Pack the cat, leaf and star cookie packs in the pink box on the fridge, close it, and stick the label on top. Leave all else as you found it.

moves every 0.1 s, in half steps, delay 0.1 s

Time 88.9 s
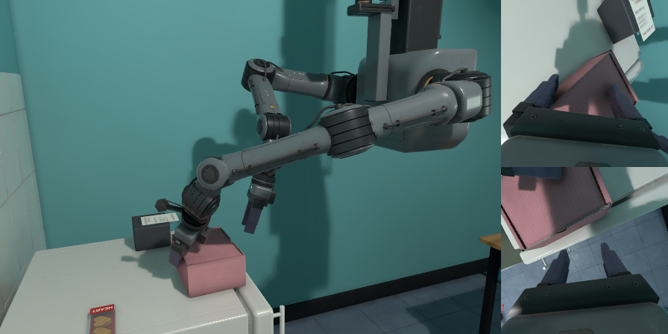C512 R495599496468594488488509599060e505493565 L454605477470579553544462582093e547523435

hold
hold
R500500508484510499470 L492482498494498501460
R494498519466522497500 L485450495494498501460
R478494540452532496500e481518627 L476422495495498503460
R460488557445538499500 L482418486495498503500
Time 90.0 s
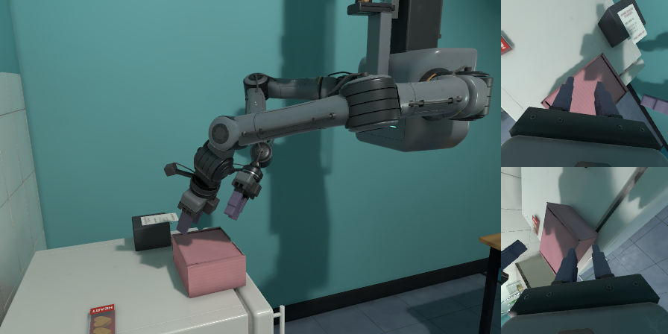C512 R480596515453574453529564571030e506504614 L460585469461585537545483588033e555507419

R421502568460540516500e542566574 L542494486473502495500
R426506563462538519500e538572553 L523502488485502495500
R431508562465538524500 L507500495
R436514555468536528500 L502502500498500498500
R438516545473532531500e505580473
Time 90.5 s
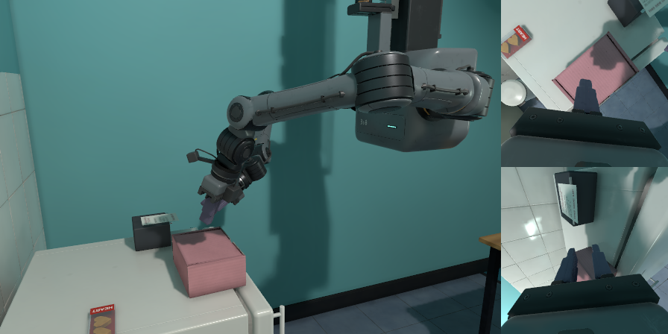C512 R460597533425547454537588529030e516522632 L470582466462591519547502588000e558499416

R442514525480526529500e500576459 L500500500
R452512507485520524500
R470506496491510515500
hold
hold
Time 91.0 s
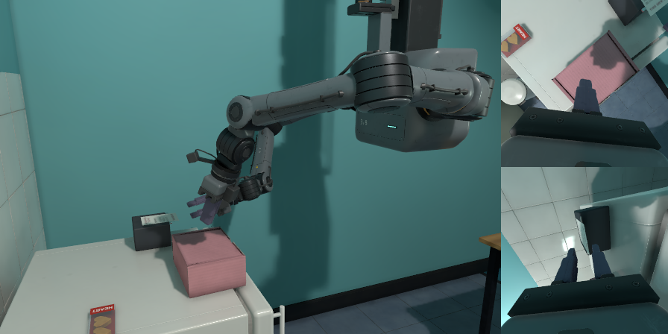C512 R446600540408521466520598507030e516538623 L470582466463591518547502588000e557499417

R501500496
hold
hold
R498500498
R496498497
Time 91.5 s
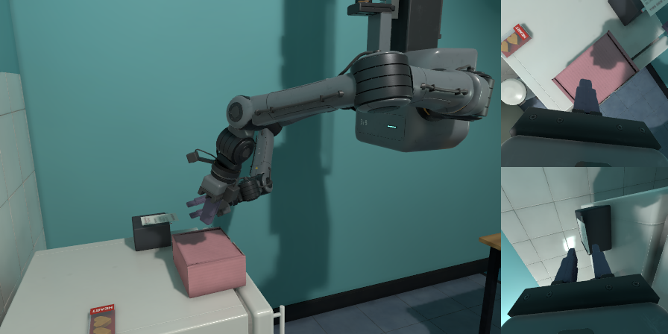C512 R446600539408521466520598507030e516538623 L470582467463591518547502588000e557499417

hold
R500500498
hold
hold
R478504498500502500500
R456508495
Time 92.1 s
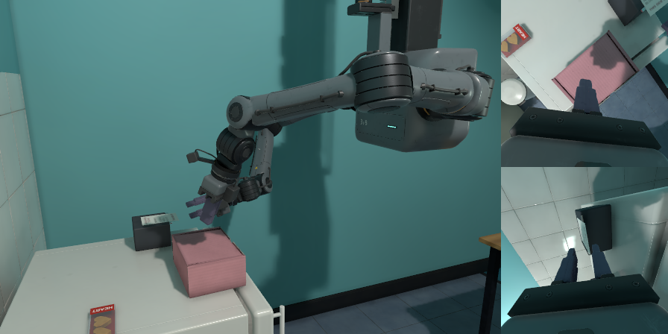C512 R445600539408521466520598507030e516538622 L470582467463591518547502588000e557499417

R451508490
R458510487
R466508487
R475506491
R487502495
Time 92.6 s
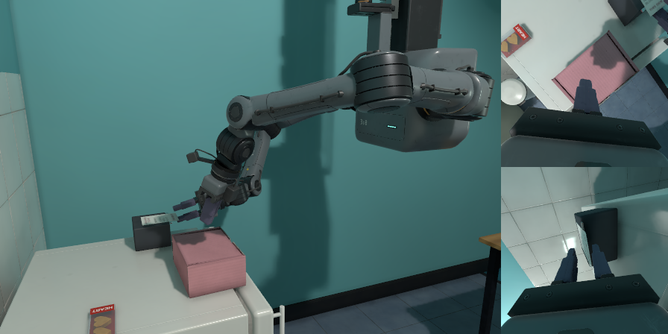C512 R434603536408521467520598507030e514540617 L470582467463591518547502588000e557499417

R496502499502502500500
hold
R502500500500500500500
R500498502500500500470
R500500502
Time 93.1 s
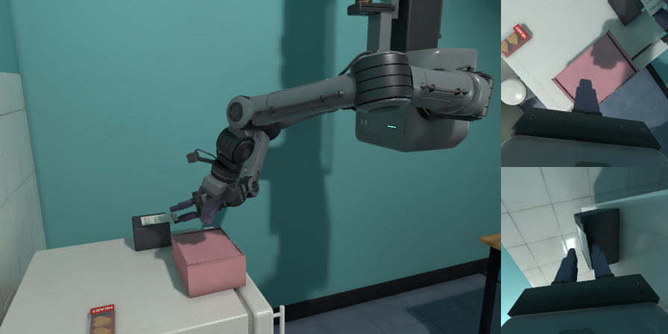C512 R433603536408521467520598507030e514540616 L470582467463591518547502588000e557499417

R500500500
hold
hold
hold
hold
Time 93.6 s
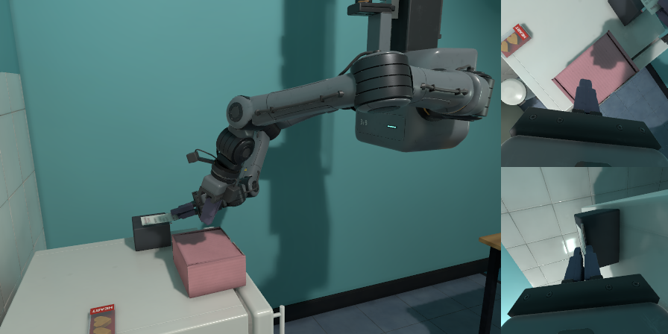C512 R433603536408521467520598507002e514540616 L470582467463591518547502588000e557499417

hold
R500496500
R502478500e496482507
R506458501e496470520
R515442505e502466533
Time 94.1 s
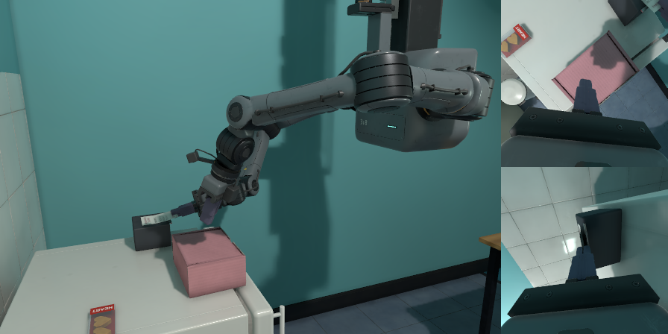C512 R433599536408521467519598507000e514537618 L470582466463591518547502588000e557499417

R519430506500496500500e504460540
R518426491500484500500
R517434477500472500500
R518454463500464500500
R522476451500460500500
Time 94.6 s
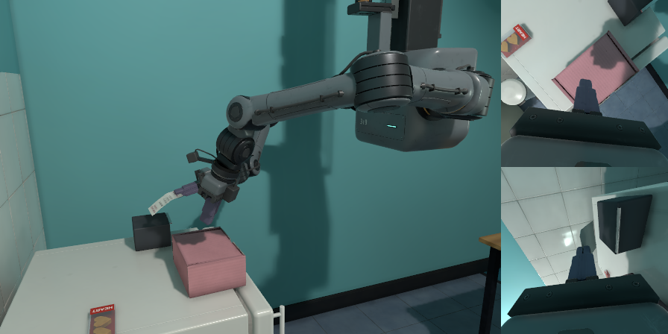C512 R437583534412521457519598510000e515528628 L470582467463591518547502588000e557499417

R525488446498460500500
R525496448498460500500e495484497
R526500452500458500500e491482492
R525500454502458500500
R525500454500458500500
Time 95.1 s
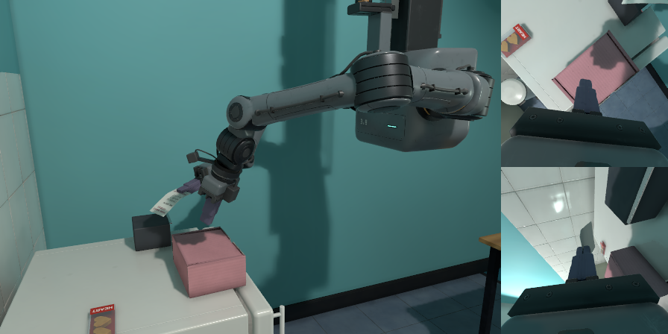C512 R444579519437521425513598516000e514522628 L470582467463591518547502588000e557499417

R527498455500458498500
R527498458500460498500
R524496460500460500500
R527496458500458500500
R527494458500458500500
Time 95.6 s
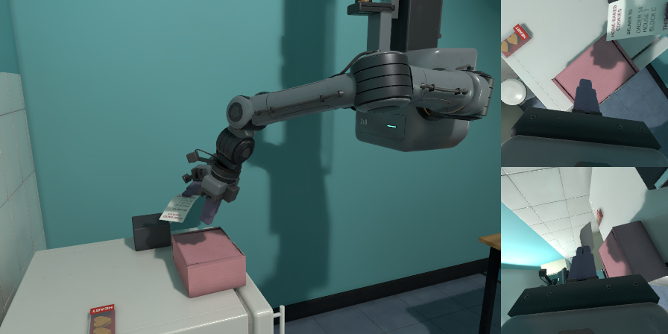C512 R452579507471521407506598520000e510521621 L470582467463591518547502588000e557499417

R524494460500460500500
R524494460500460500500e478498445
R527496458500460500500
R525498458500458500500
R525508458500460500500
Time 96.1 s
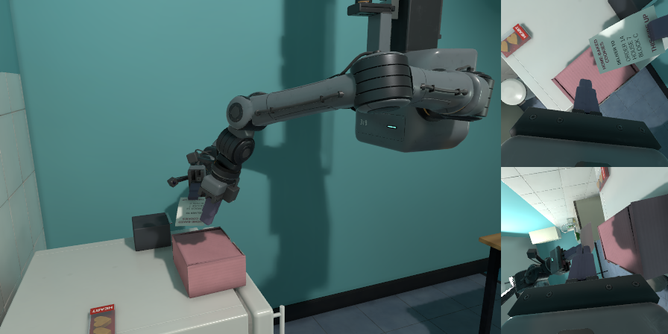C512 R458578497505521402499598521000e506521610 L470582467463591518547502588000e557499417

R524518462500462500500
R518526469500468500500
R512530480500478500500
R506518491500488500500
R502506498
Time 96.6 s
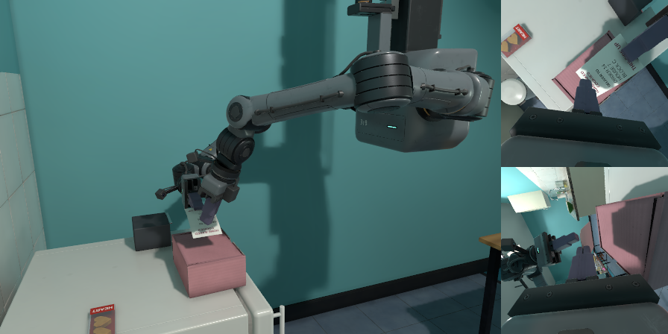C512 R463583488536521409492598520000e505531589 L470582466463591518547502588000e557499417

R500500502
hold
hold
hold
R500500502
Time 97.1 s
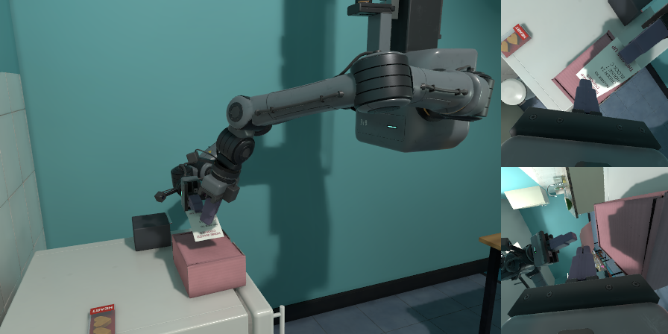C512 R463583488537521409492598520000e505531589 L470582467463591518547502588000e557499417

hold
hold
hold
R500522498498500498500 L494508509502500500500
R501542496 L490518518
R501546496 L492528521
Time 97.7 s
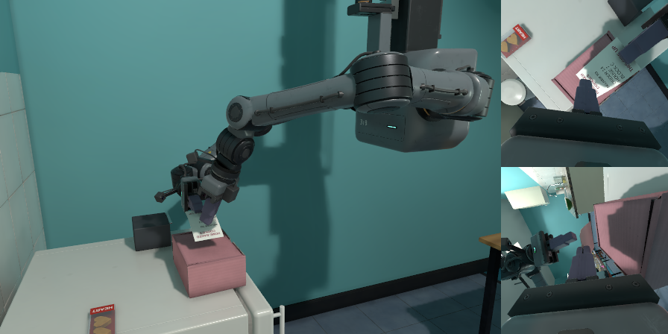C512 R463587488537520409493598519000e506535586 L469583468463591519547501588000e556500418

R498536500 L492534521502500500500
R495530503 L493536517
R496528507 L493538513
R497526505 L496536509
R497524505 L500534502
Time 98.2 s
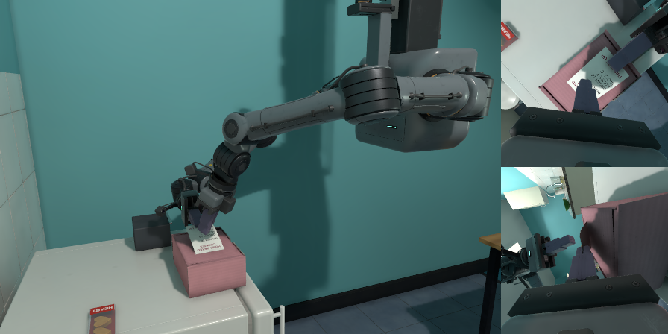C512 R463596489537520409493598519000e509543580 L467593473463591520547500588000e553506422

R500516502 L500530500
R500510502 L500528500
L500524500
L500520500
L500512500
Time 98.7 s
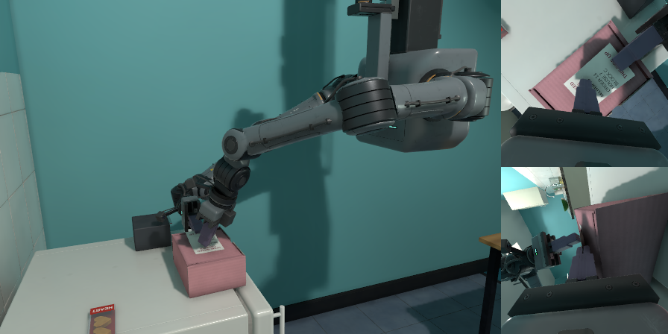C512 R462599489537520409493598519000e510545579 L467600473462591520547500588000e553510423

L500504500
hold
hold
R500500500500500500516
hold
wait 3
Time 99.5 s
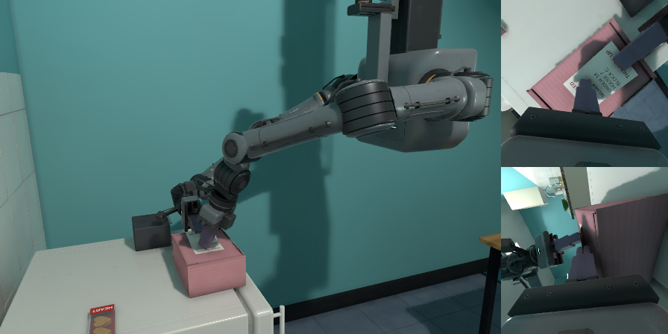C512 R462599489537520409492598519012e510545579 L467601473462591520547500588000e552511423

hold
R498500508
R494492519
R487486534
R478480549
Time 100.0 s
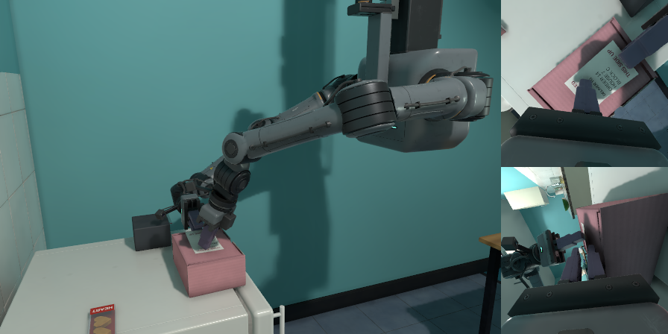C512 R462597492537520409493598519016e509544581 L467601473462590520547500588000e552511423

R477472553 L499496506
R476462556 L495484513
R479458553 L489478526
R481462545 L482486541
R488476528 L484502540
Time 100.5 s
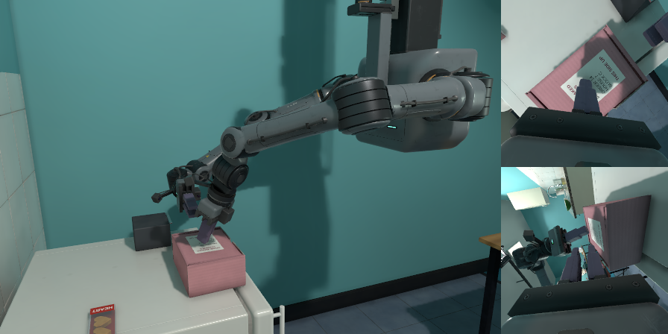C512 R455587507537520409492598519016e507536593 L465598478462590520547500588000e550509427

R495490513 L491516525500500498500
R502498500 L496520507
L500516502
L500508500
hold
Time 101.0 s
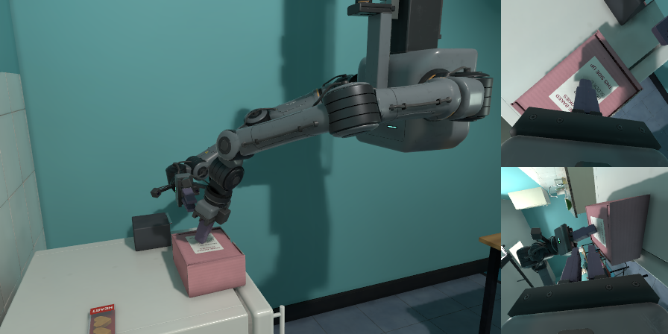C512 R455586508537520409492598519016e506535594 L463601481463591520547500588000e548512431

L499498504
L495486513
L489478526
L482484541
L484500540
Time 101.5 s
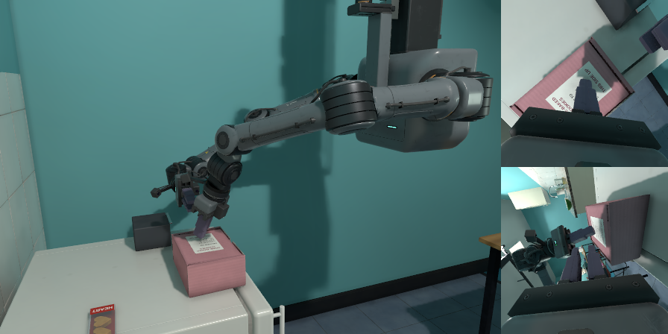C512 R455586508537520409492598519016e506536594 L462598486463591520547500588000e547511433

L491516525
L496520507
L500516502
L500508500
hold
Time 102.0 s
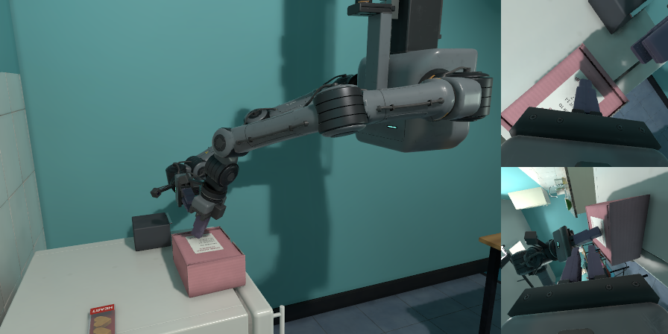C512 R455586508537520409492598519016e506536594 L460601490463591520547500588000e545513439

hold
R500500500500500500540 L504478501500500500540
R500500500500500500540 L512448500500500500540
R500500500500500500540 L532430494500500500540
R500500500500500500540 L557432491500500500540
R500500500500500500531 L569434491500500500540e532454441
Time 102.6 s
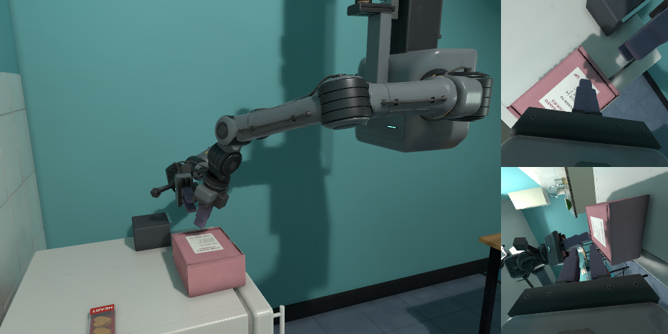C512 R454586509537520409492598519029e506536594 L463592490463591520547500588000e546507434

L567438493500500500540e533452449
R500500500 L553450492500500500532e525464464
L540466494
L523482498
hold
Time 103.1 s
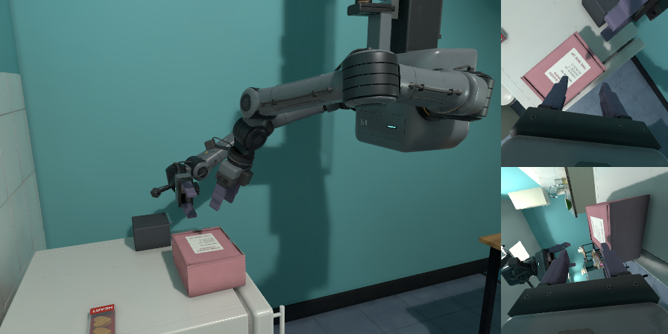C512 R455586508537520409492598519060e506536594 L479577488462590520547500588060e554497421

hold
hold
L500500500
hold
hold
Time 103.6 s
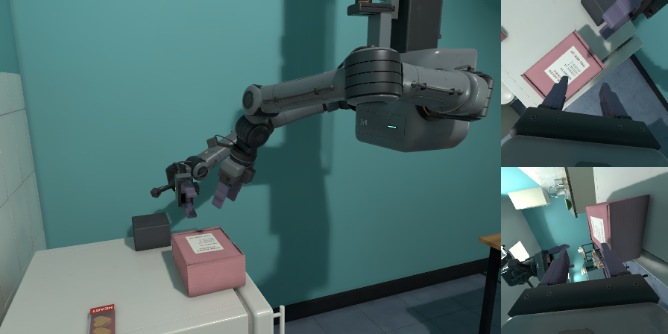C512 R455586508537520409492598519060e506536594 L480576488463591520547500588060e554497421

hold
hold
hold
hold
hold
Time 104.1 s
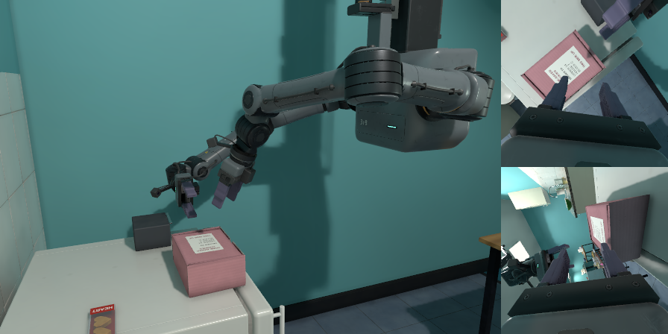C512 R455586508537520409492598519060e506536594 L480576488463591520547500588060e554496421

done
